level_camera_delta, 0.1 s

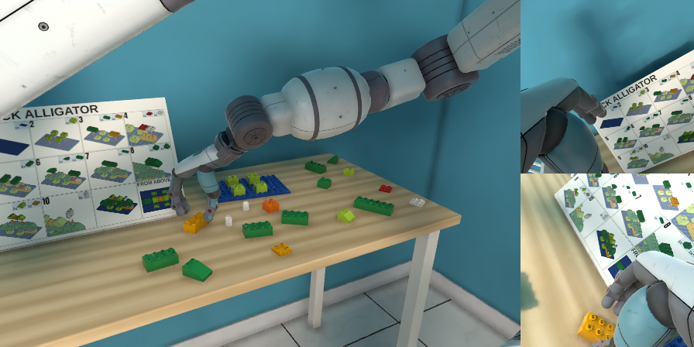R -144 414 813, -4 100 1, -91 -4 41, 48, tips 21 24 154, 30 93 155, 6 92 155. L -411 66 672, 0 100 0, 53 0 -85, 119, tips 21 14 152, 30 -130 154, 6 -130 154. Base. Camera 1199, 0 37 93, 100 -1 0

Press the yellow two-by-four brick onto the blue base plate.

R499512501500500500501t500500500i500500500m500500500 L500500500 B500500500
